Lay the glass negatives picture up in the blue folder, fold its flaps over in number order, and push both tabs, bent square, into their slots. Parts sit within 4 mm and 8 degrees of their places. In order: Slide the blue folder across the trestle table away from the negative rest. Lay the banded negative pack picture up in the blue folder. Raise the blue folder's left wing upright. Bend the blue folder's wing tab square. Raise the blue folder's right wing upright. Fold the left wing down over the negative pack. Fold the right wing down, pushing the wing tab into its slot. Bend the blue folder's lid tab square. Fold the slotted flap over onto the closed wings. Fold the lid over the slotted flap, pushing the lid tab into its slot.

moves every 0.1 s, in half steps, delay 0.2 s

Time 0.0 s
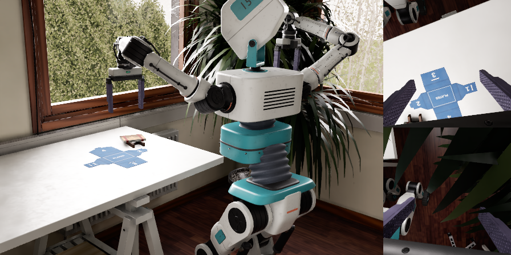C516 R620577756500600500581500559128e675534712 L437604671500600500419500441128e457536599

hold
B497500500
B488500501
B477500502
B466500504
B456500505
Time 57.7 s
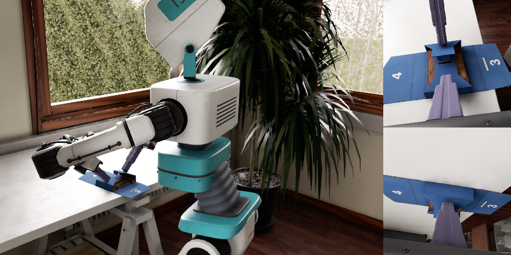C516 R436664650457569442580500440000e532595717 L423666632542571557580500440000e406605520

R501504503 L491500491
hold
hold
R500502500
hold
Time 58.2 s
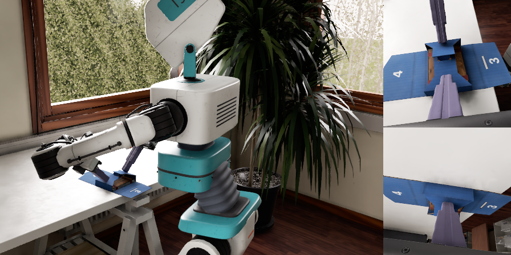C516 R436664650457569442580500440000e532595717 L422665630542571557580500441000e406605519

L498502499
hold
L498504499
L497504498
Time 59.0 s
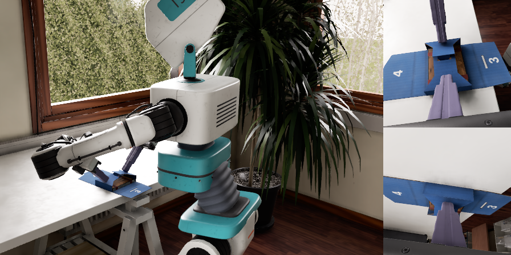C516 R436664650457569442580500440000e532595717 L422665630542571557580500440000e406605519

hold
R500502500
R498504499
R498506499
R498506499
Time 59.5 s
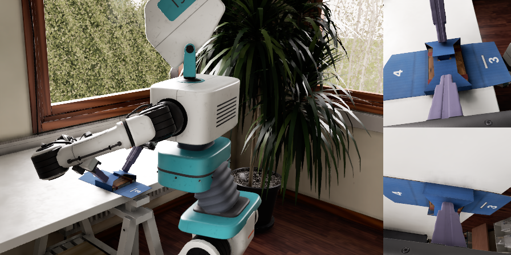C516 R436664650457569442580500440000e532595717 L422665630542571557580500441000e406605519

R498506499
R498506499
hold
hold
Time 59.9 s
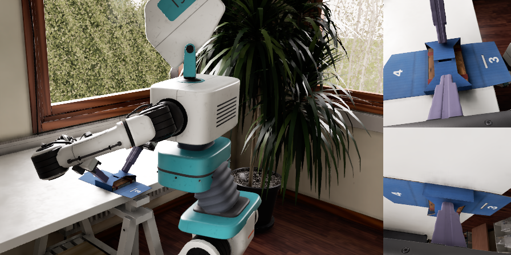C516 R436665650457569442580500440000e532596717 L422665630542571557580500441000e406605519

R497490501503496499540 L500492500
R491476504507490499540 L499482502
R472476510517476503540 L498484515504500497500
R456490517525460505540 L499494531508500493500
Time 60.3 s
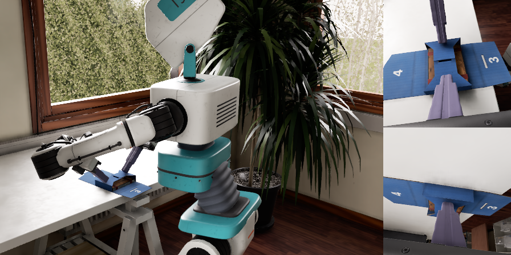C516 R436664650458570442581500441000e531595717 L422665630542571557580500441000e406605519

R444504522531450506527 L498498549516500488500
R443512524536446506500 L498498561518500487500
R443516524537444504500 L498504556517500489500
R443516525537444504500 L499510547515500490500
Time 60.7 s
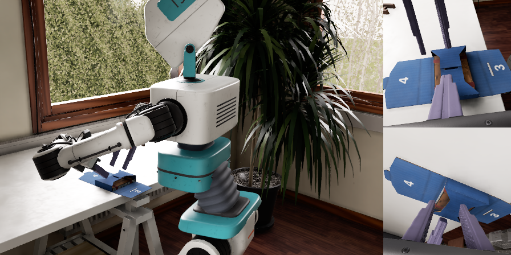C516 R426662654473580446595513472050e511595714 L421663638546563562580500440000e407610525

R441516524537446507500e400478454 L499514527
R441516524537446507500 L500516509
R443514525537446507500 L503516499
R443516525536446506500 L505518496
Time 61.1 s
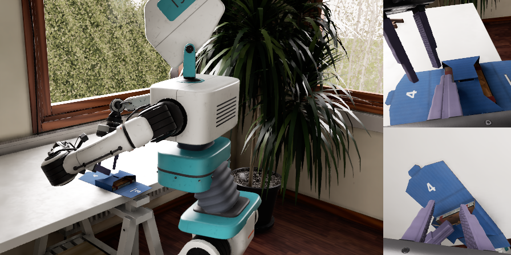C516 R413665659490592463597518519050e488591703 L421665647550555567580500440000e409615531

R443516525537444507500 L503524495e504506497
R442516523537446507500 L501528494501500498500e505508498
R447518521533452507500 L503522495
R455520519527458506500 L501522494497500501500
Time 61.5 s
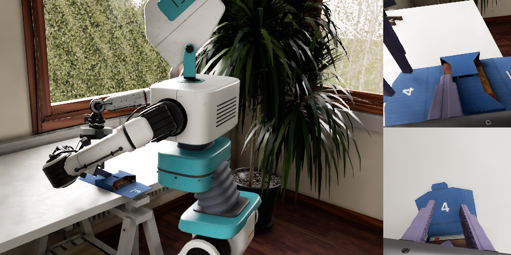C516 R400668665498599487579510561050e472588689 L422668646550554567580500440000e410616530

R472518514516474504500
R487516507508490502500
R496516503
R499516502
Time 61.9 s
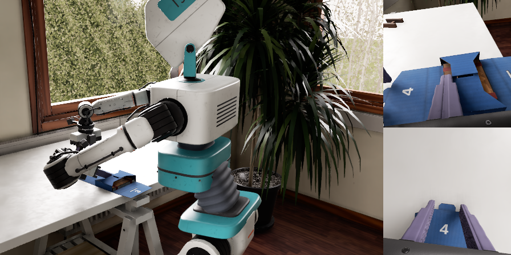C516 R393672668496600503560500580050e467589681 L422668646550553568580501440000e410617530

R499512502
hold
hold
R500504500500500500480
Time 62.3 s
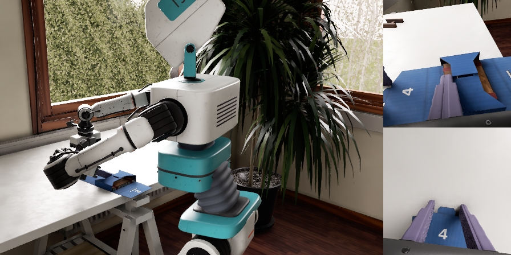C516 R393674668496600503560500580050e467590680 L422668646550553569580501440000e410617530

hold
hold
hold
hold
hold
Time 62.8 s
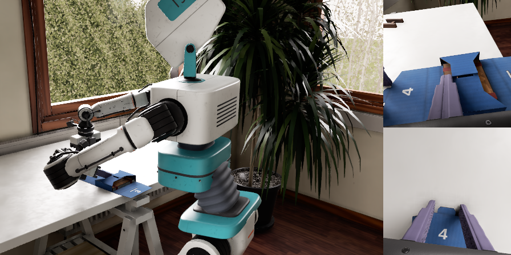C516 R393674668495600503560500580038e467590681 L422668646550553569580501440000e410617530

R499504502502500501500
R500500500509500512492
R502496501519500524500
R503496499521500528500
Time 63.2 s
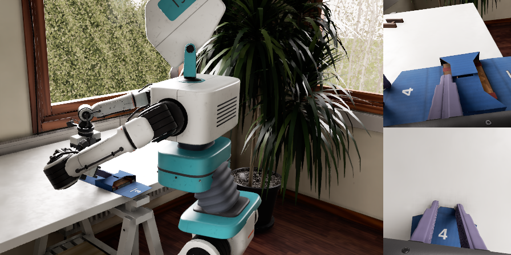C516 R393674668491599507560499580035e469589683 L422668646551552569580501440000e410617530

R504496500521500528500
R504498500519500527500
R504498500519500527500
R505498498520500525500
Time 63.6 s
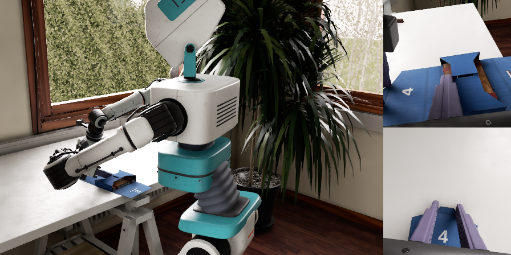C516 R393673668468592524560500580035e473585690 L422668646551552569580501440000e410617530

R505498498520498525500
R505500498520500525500
R505500498522500526500
R505500498522500526500
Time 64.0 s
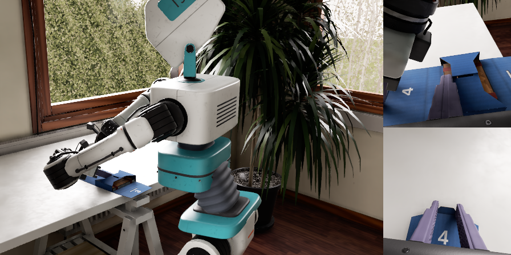C516 R393672668448576538560500580035e474586691 L422668646551552568580501440000e410617530

R505500498519500524500
R505500498511500513500
hold
hold
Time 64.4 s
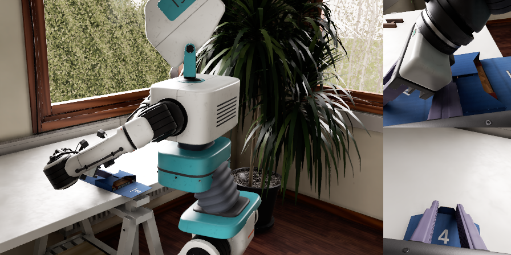C516 R394671667435560548560500580035e472591688 L422668646551552568580501440000e410617530

hold
R500502500500500500500
hold
hold
hold
R499502502
hold
hold
hold
R499502502500500500521
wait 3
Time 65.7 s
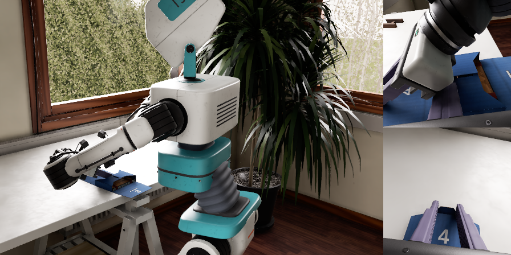C516 R394671667435560548560500580035e472591688 L422668646550552569580501440000e410617530

hold
hold
R499502502499500497500
R499504502492500486500
R495506504482500474500
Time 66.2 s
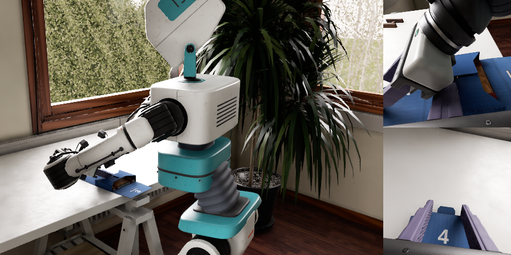C516 R394671667435560548560501580056e472591688 L422668646550552569580501440000e410617530

R491506509473502462500
R488504509465502451500
R485502510462500449500
R488502509461498451500
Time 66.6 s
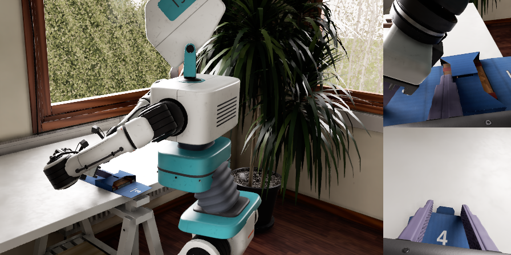C516 R393672669448576540560499580056e473586690 L422668646550553569580501440000e410617530

R496504516464498453500
R504506521471500461500
R515506527482500479500
R522508530491500491500
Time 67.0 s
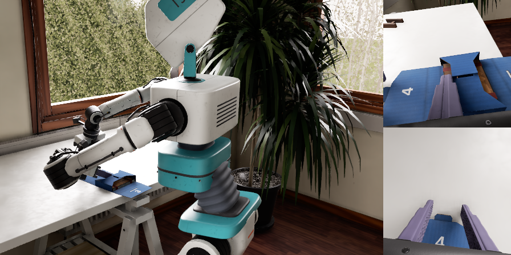C516 R390672672481597515560499580056e470585687 L422668646550553568580501440000e410617530

R519508520496500495500
R512506502497500496500
R507500495499500497500
R507494495497500496500
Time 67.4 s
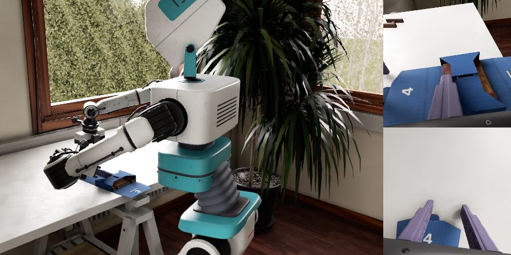C516 R395673676492600505560501580056e471587687 L422668646550553568580501440000e410617530

R509492491498500495500
R511494492498500495500
R512498491496498495500
R512502491496500495500
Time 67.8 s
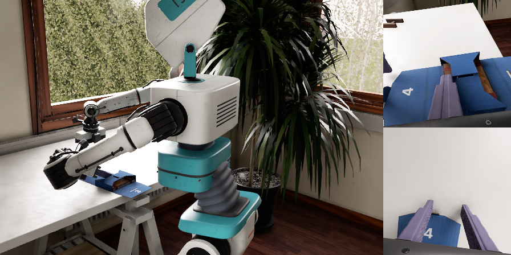C516 R396672675495600504560500580056e471586687 L422668646550553568580501440000e410617530

R511506492496500495500
R508508493496500495500
R506512497497500496500
R505514496
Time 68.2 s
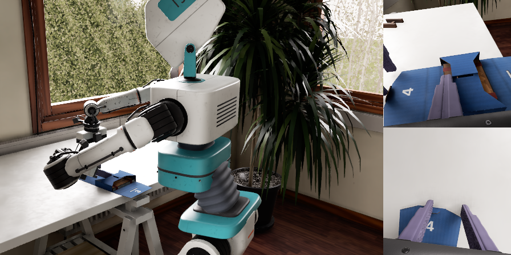C516 R399672673498600501560500580056e471587688 L422668646550553568580501440000e410617530

R503514499499500497500
R500512500
hold
hold
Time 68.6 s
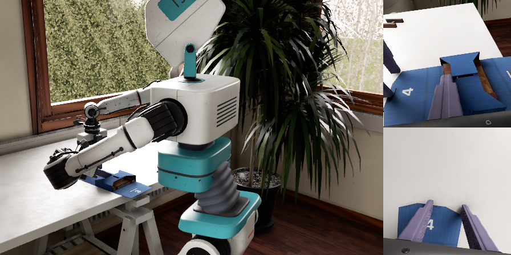C516 R400673672500600500560500580056e471588687 L422668646550553568580501440000e410617530

hold
R499504502
R499494502
R499482502
R500480500
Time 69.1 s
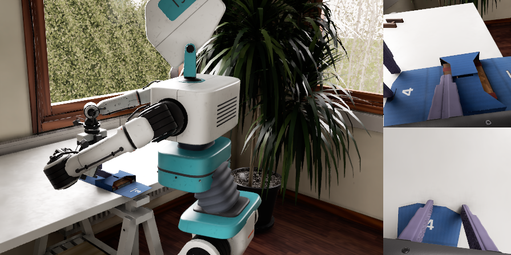C516 R400673672500600500560500580056e471587687 L422668646550552569580501440000e410617530

R494488494
R478492474
R468496459
R477508471
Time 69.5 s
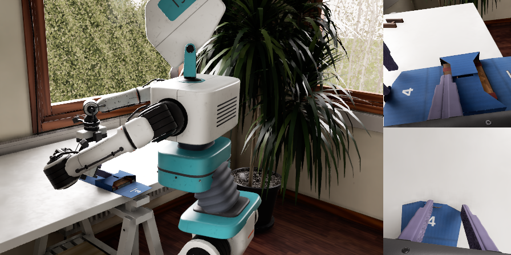C516 R399670671500600500560500580056e471586687 L422668646550553568580501440000e410617530

R490518492
R499520502
R499516502
R499510502
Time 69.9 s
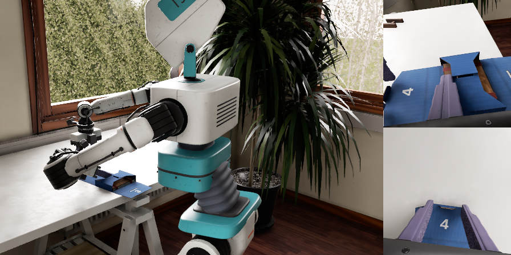C516 R395672666500600500560500580056e467588681 L422668646550553568580501440000e410617530

hold
hold
hold
hold
hold
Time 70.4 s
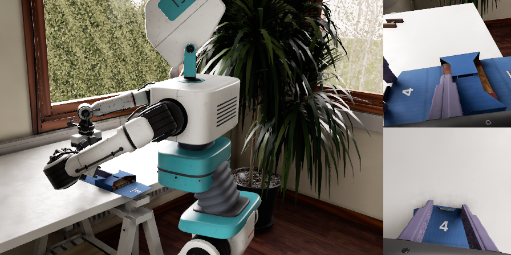C516 R395673666500600500560500580056e467588681 L422668646550553568580501440000e410617530

R497502501
hold
hold
R500502500500500500474
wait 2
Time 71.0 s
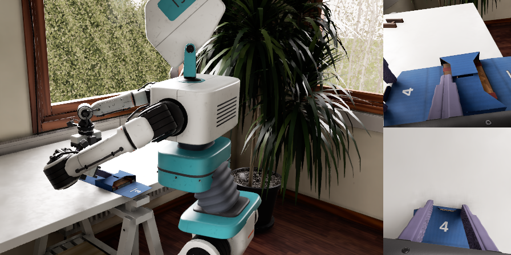C516 R395673666500600500560500580056e467589680 L422668646550553568580501440000e410617530

hold
hold
hold
R497502501500500500492
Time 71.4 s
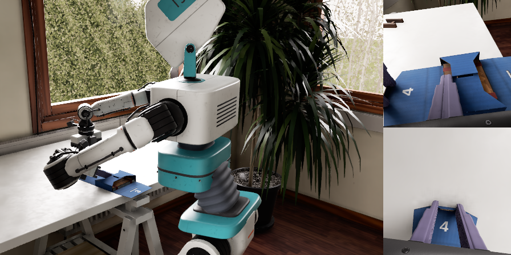C516 R395673666500600500560500580035e467588681 L422668646550553568580501440000e410617530

R497494501507500508492
R497480501516498520500
R501466498524498531500
R504458497529498539500
R510452494531498543500
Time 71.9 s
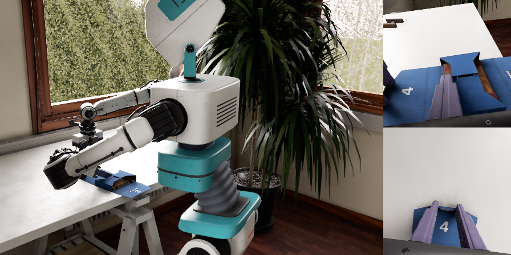C516 R395671666492600506560500580035e469586685 L422668646550553568580501440000e410617530

R517444489535498544500
R525444484537500548500
R530446478538500551500e488488484
R532454475536498547500e478506474
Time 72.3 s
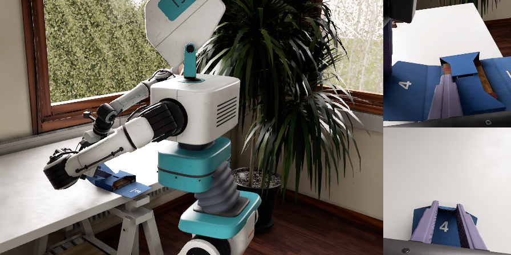C516 R399659664456584533560500580035e475573692 L422668646551553568580501440000e410617530

R532462475531498543500
R524474481522500530500
R509488491509500512500
hold
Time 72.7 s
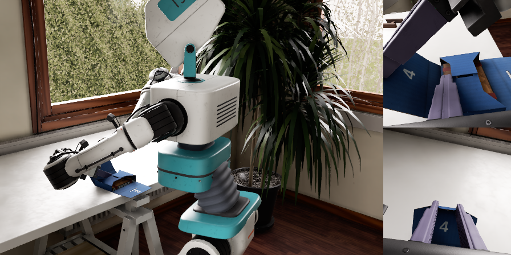C516 R405650659433554550560500580035e470575687 L422668646551553568580501440000e410617530

hold
hold
R497500501500500500540
R497500501500500500540
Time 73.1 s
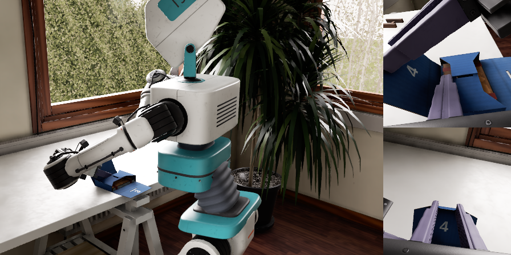C516 R407649658430549552560500580035e469576685 L422668646550553568580501440000e410617530

R497500501502500501540
R497500501502500501540
R498502499500500500540
R500502500500500500540
R500502500500500500540
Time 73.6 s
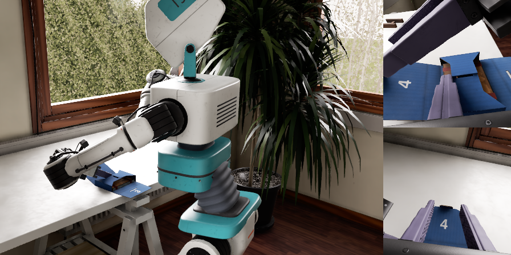C516 R406648657430548552560500580072e469576684 L422668646550553569580501440000e410617530

R500504500501500498540
R499504502499500497519
R499502502
R506500497497500498500
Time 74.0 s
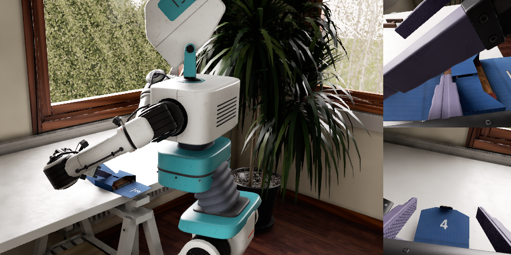C516 R407648657430548553560500580127e469576684 L422668646550553569580501440000e410617530

R520498484493500492500
R539496471486500481500
R562496454478500470500
R577498444473500462500
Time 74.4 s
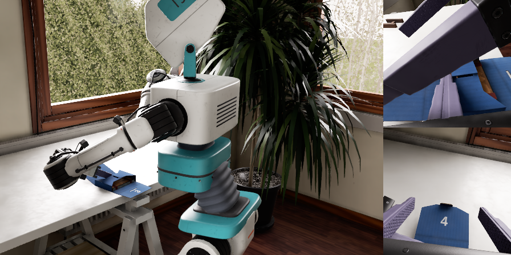C516 R409648656431552551560500580127e469575685 L422668646550553569580501440000e410617530

R581500440471500461500
R580508442471502461500
R578526442470502458500
R575542443469500457500
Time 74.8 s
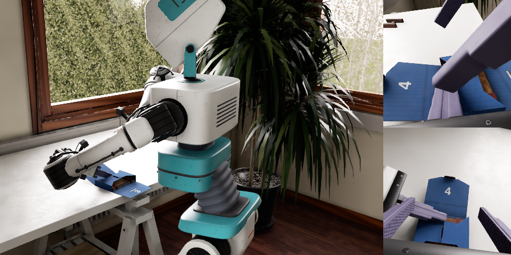C516 R425647644448576538560500580127e472572688 L422668646550553569580501440000e410617530

R574550445469500457500
R573554447471500461500
R568558448474500465500
R559560455478500470500
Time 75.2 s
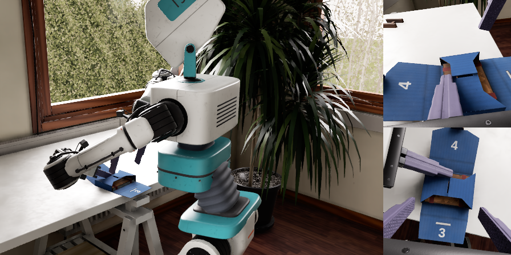C516 R444656630479596516560500580127e474580691 L422668646550553569580501440000e410617530

R550562464483500477500
R535556474489500487500
R517536486494500494500
R505520496
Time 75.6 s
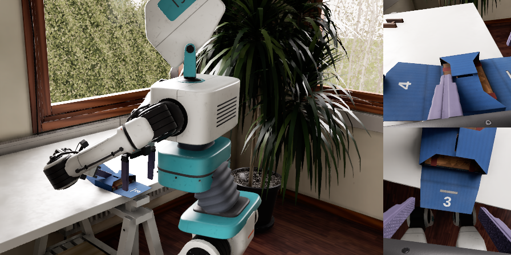C516 R455668621498600502560499580127e475588691 L422668646550553569580501440000e410617530

R499516502
R499514502
hold
hold
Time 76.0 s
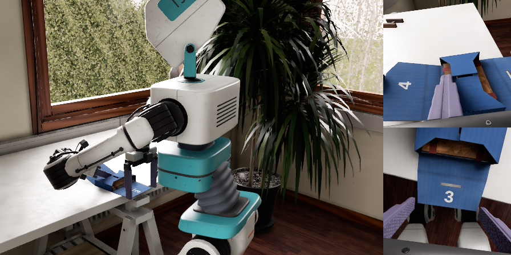C516 R458674619500600500560500580127e475593691 L422668646550553569580501440000e410617530

hold
R499500502500500500488
hold
hold
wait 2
